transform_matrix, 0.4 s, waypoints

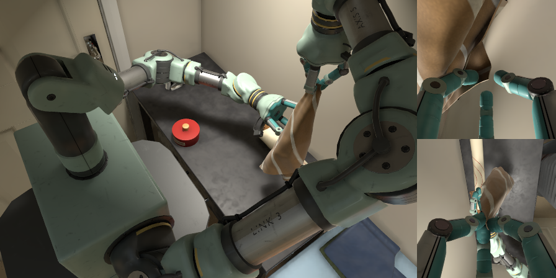R 487 -73 1296, 17 -3 -99, -81 56 -16, 0, tips 0 -9 144, 3 7 143, -6 -1 141. L 545 -51 1083, 10 -99 9, 51 -2 -86, 24, tips 0 20 147, 18 -10 147, -18 -10 146. Base. Camera 36 -342 1732, 34 50 -80, 84 -55 2
right matrix: -0.560 -0.811 0.169 0.487 -0.826 0.563 -0.031 -0.073 -0.070 -0.157 -0.985 1.296; gripper: 0.000; thumb: 0.000 -0.009 0.144; index: 0.003 0.007 0.143; middle: -0.006 -0.001 0.141
left matrix: -0.852 0.515 0.098 0.545 -0.129 -0.024 -0.991 -0.051 -0.508 -0.857 0.087 1.083; gripper: 0.024; thumb: 0.000 0.020 0.147; index: 0.018 -0.010 0.147; middle: -0.018 -0.010 0.146
base: 0.000 0.000 0.000

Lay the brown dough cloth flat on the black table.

right gripper: 0.007; thumb: 0.000 0.007 0.135; index: -0.012 -0.007 0.129; middle: 0.012 -0.007 0.130
left matrix: -0.852 0.515 0.098 0.545 -0.129 -0.024 -0.991 -0.057 -0.508 -0.857 0.087 1.083; gripper: 0.013; thumb: 0.000 0.014 0.145; index: 0.011 -0.006 0.144; middle: -0.012 -0.007 0.144
